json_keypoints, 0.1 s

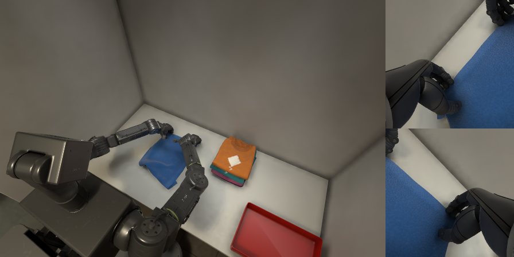R 655 -16 14, 2 1 -100, 100 9 2, 32, tips 12 17 104, 18 62 105, 3 63 105, -11 62 102, -23 64 92. L 643 156 15, 1 0 -100, -99 14 -1, 33, tips 12 -17 104, 17 -62 105, 3 -62 105, -10 -62 102, -24 -64 92. Base. Camera 41 -376 1069, 54 31 -78, 49 -87 -1
{"right": {"points": [652.4, -16.2, 134.3, 628.6, -17.9, 13.8, 680.8, -13.2, 14.8], "thumb": [12.0, 17.4, 104.0], "index": [17.6, 62.3, 105.5], "middle": [3.1, 62.5, 105.0], "ring": [-10.8, 61.8, 101.9], "little": [-23.4, 63.6, 92.0]}, "left": {"points": [642.2, 155.7, 135.3, 617.0, 159.3, 15.1, 669.4, 152.0, 15.5], "thumb": [11.6, -16.7, 104.1], "index": [17.4, -62.2, 105.3], "middle": [3.2, -62.1, 105.1], "ring": [-10.4, -61.8, 102.0], "little": [-23.6, -64.1, 92.1]}, "base": [0.0, 0.0, 0.000]}

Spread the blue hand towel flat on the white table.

{"right": {"points": [650.9, -16.6, 131.3, 634.5, -17.5, 11.0, 671.5, -14.2, 11.7], "thumb": [14.0, 30.4, 102.0], "index": [17.6, 55.3, 104.5], "middle": [3.1, 59.5, 105.0], "ring": [-10.9, 56.6, 101.9], "little": [-23.4, 58.7, 92.0]}, "left": {"points": [640.2, 156.3, 132.4, 622.9, 158.7, 12.2, 659.5, 153.6, 12.5], "thumb": [13.6, -30.7, 101.1], "index": [17.4, -55.2, 103.3], "middle": [3.2, -59.1, 104.1], "ring": [-10.4, -57.0, 102.0], "little": [-23.6, -59.1, 92.0]}}
